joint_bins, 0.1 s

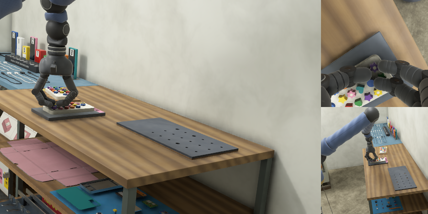R joints -36 129 18 120 -54 14 62, 623 -472 38, 1 0 -100, 15 99 0, 6, tips 0 -16 159, 15 14 161, -15 10 160. Torso joints 613. Base. Camera -1001 -502 429, 95 -20 -22, -18 -98 9

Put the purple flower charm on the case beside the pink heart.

128 128 128 128 128 128 128 3 128 128 128 128 128 128 128 128 128 128 128 128 128
